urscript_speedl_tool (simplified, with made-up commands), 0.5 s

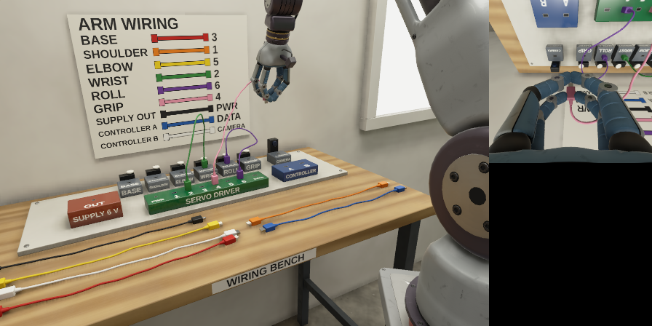R 65 134 952, -12 95 29, -89 2 -45, 0, tips 18 -4 145, 18 5 145, -18 13 146, -18 -12 146. Camera 376, -1 34 94, 100 4 0

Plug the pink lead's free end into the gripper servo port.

speedl(in_tool([0.023, -0.003, 0.225, -0.01, -0.02, 0.02]), a=5)
rq_move(255)
set_thumb([0.000, 0.000, 0.000])
set_index([0.000, 0.000, 0.000])
set_middle([0.000, 0.000, 0.000])
set_ring([0.000, 0.000, 0.000])
